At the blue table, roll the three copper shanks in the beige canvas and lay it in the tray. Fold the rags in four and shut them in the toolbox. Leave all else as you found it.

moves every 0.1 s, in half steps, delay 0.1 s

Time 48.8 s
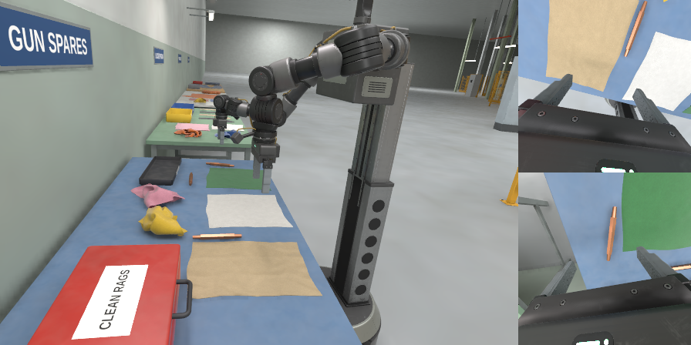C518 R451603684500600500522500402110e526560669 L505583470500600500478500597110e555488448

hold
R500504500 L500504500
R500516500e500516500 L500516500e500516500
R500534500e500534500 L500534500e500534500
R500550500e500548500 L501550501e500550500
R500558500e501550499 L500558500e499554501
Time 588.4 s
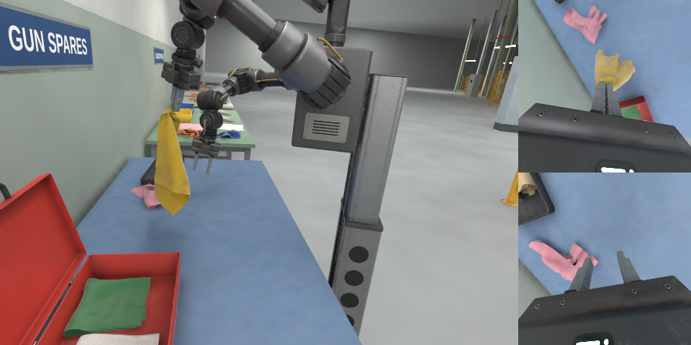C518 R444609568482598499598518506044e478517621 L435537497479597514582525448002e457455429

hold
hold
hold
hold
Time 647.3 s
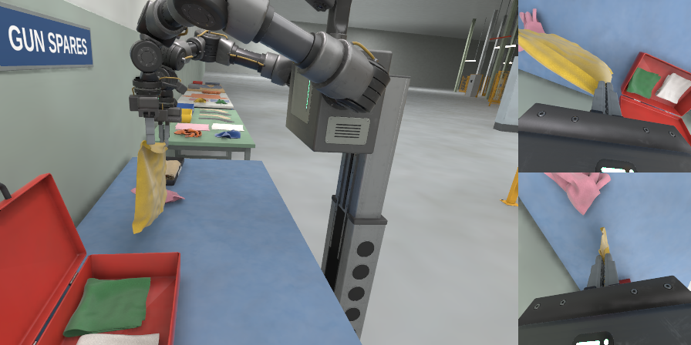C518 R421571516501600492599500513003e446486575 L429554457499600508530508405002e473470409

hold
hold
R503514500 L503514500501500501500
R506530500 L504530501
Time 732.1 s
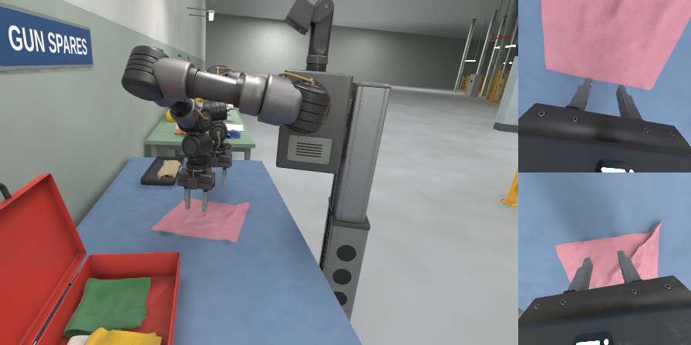C518 R463616550500600500599500486046e456517603 L454616490499600500599501485046e433509447

R500502500 L500502500
R501510499 L501510499
R504522496500502500500 L500522497499502499500
R506536494 L498538496
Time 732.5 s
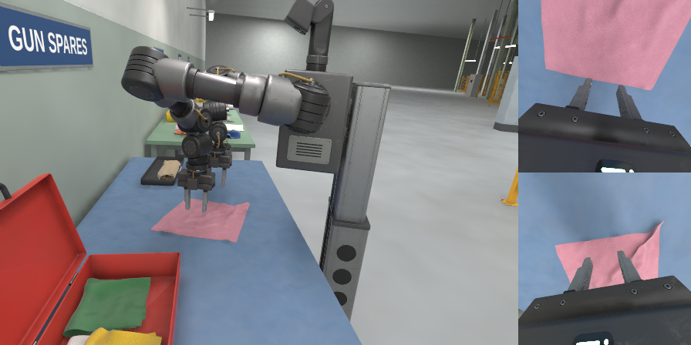C518 R463618550500600500599500485046e456519602 L454618490499600500599501485046e432511447

R507546493500504500500 L497548494501504499500
R507552493 L498552493
R507552493500504500500 L498552493500504500500e497554489
R507552493 L500552494e500562489
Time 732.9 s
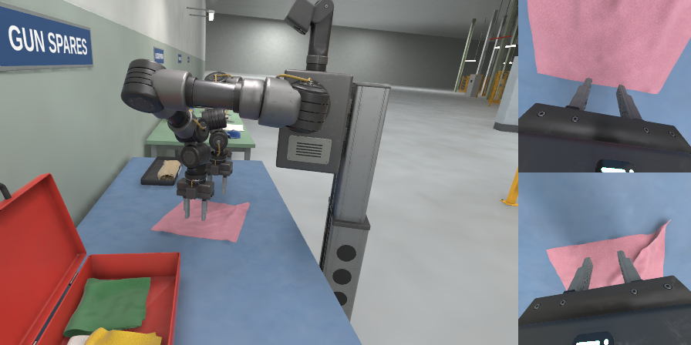C518 R464627549500600500599500483046e455527600 L454626489500600500599500483046e432520446

R506550494500504500500 L498550496500504500500e503562486
R506542494 L500542494e503544491
R504528496 L498530496
R503514497 L501516499
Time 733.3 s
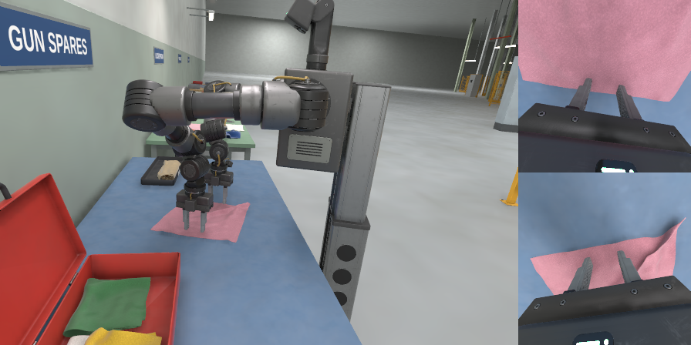C518 R465636547500600500598500481046e455535598 L453636488500600500598500481046e432530444

hold
hold
R500500500 L500500500
hold
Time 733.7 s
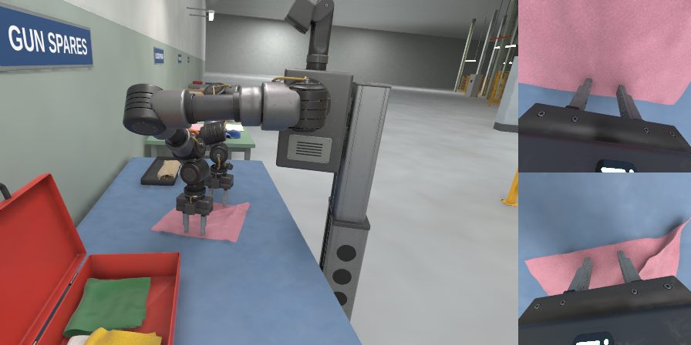C518 R465637547500600500598500481046e455535598 L453637488500600500598500481046e432530444

hold
R500502500 L500502500
R500504500 L500504500
R500506500 L500506500
R500506500
hold
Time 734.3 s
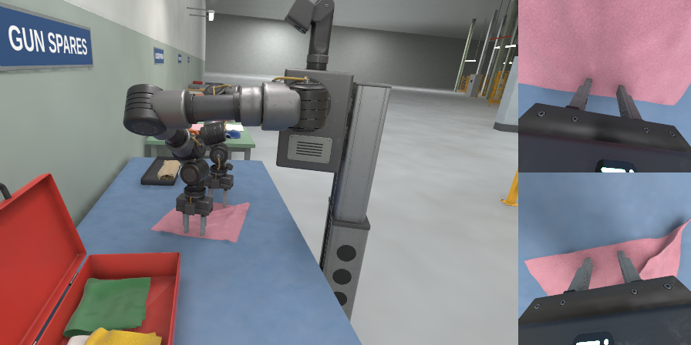C518 R465637547500600500598500481046e456535598 L453637488500600500598500481046e432530444

R500506500500502500491 L500506500500500500492
hold
R500504500500500500500 L500504500
R500504500500500500503
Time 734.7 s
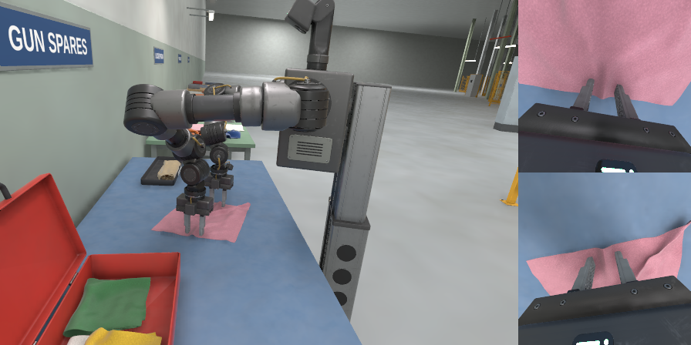C518 R465637547500600500598500481037e455536598 L453637488500600500598500481038e432530444

R499504501500500500496 L500504500500500500495
hold
hold
hold
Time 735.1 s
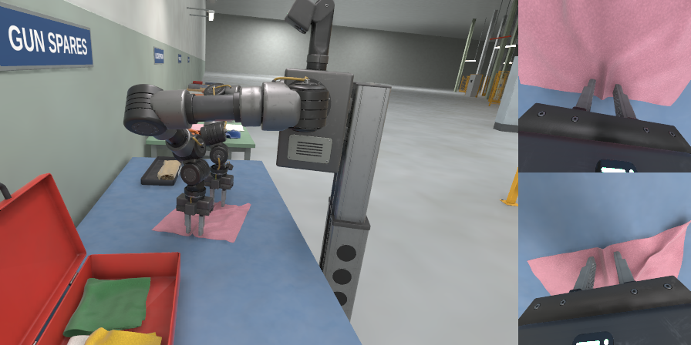C518 R465637547500600500598500481033e456536598 L453637488500600500598500481033e432530444

R500506500500500500493 L500504500501500499494
hold
R500504500
hold
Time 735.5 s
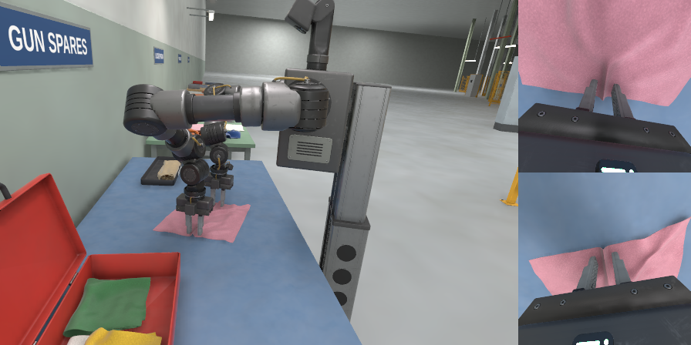C518 R465637547500600500598500481026e455536598 L453637488500600500598500481028e432531444

R500504500500500500495 L500506500499500499494
hold
L501504499
R500506500 L501504499500500500500
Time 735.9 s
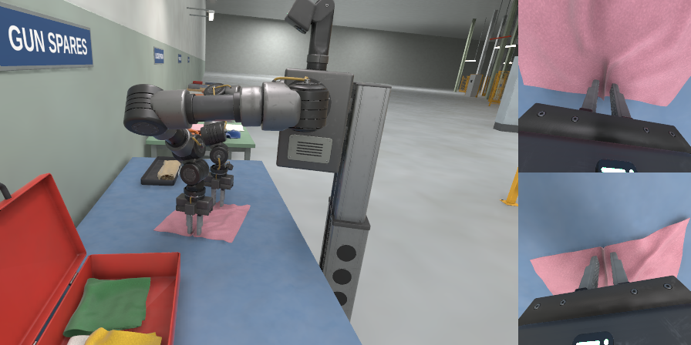C518 R465637547500600500598500481022e455536598 L453637488500600500598500481022e432530444

R500506500500500500493 L501504499500500500494
R500504500
L500506500
hold
R499506501500500500495 L500504500500500500494
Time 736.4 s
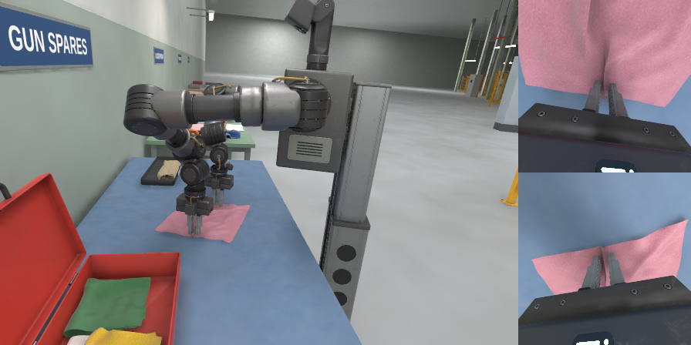C518 R465637547500600500598500481015e455536598 L453637488500600500598500481016e432530444

hold
R499504501
hold
R500504500500500500496 L500506500501500499497
R500506500
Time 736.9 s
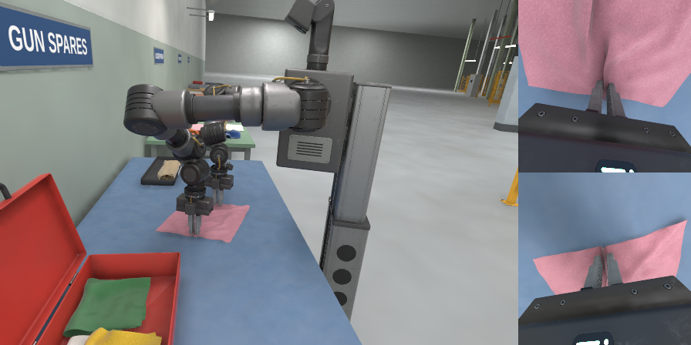C518 R465637547500600500598500481005e455536598 L453637488500600500598500481005e432531444

R500506500500500500504 L501504499500500500504
hold
R499504501499500499495 L500506500499500499495
hold
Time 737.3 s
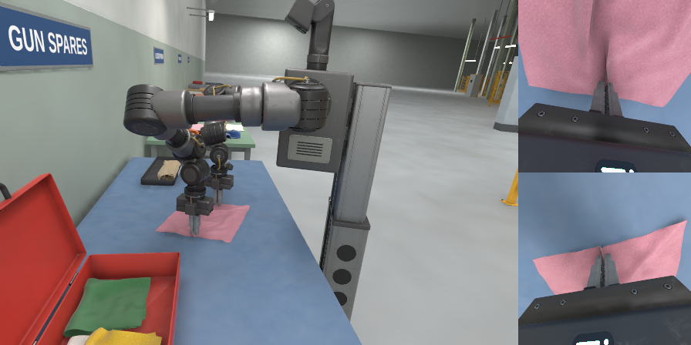C518 R465637547500600500598500481004e455536598 L453637488500600500598500481006e432531444

R499504501500500500500
R500506500 L500504500
hold
hold
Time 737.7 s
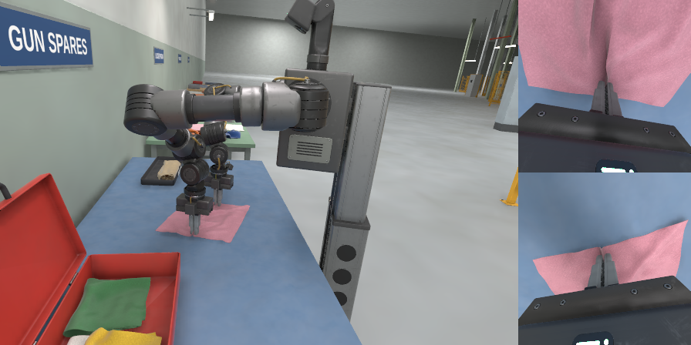C518 R465637547500600500598500481002e455536598 L453637488500600500598499481003e432531444

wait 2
R497490500 L499490499
R494476503 L496476499
R492454503 L492454500
R492442503 L490440502
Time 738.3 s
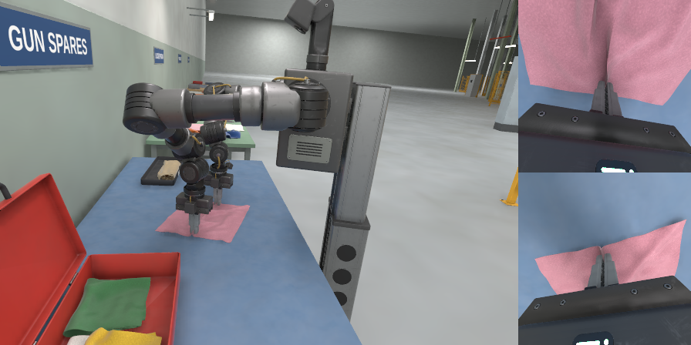C518 R464634547500600500598500481002e455532599 L453634488501600500598499481003e432527443

R490434502 L490432502501500501500
R490432504 L490434499
R489432503 L490434499e503440491
R489434503 L489434500e504438493
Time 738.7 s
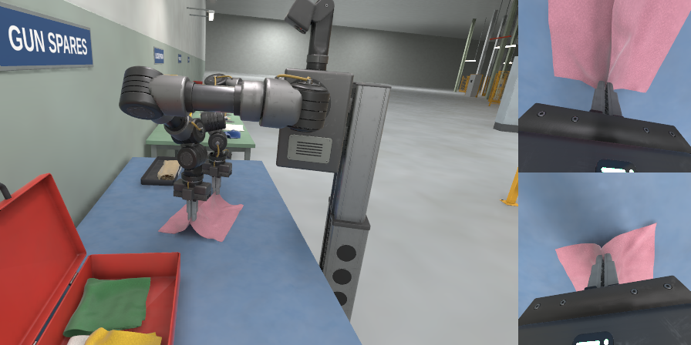C518 R463621548500600500598500481002e455521601 L451621488500600501598500481003e432516441

R489434503 L490432502e505438491
R490434504 L492434500e508442491
R490434504 L490434502
R490436504e510440510 L489436500
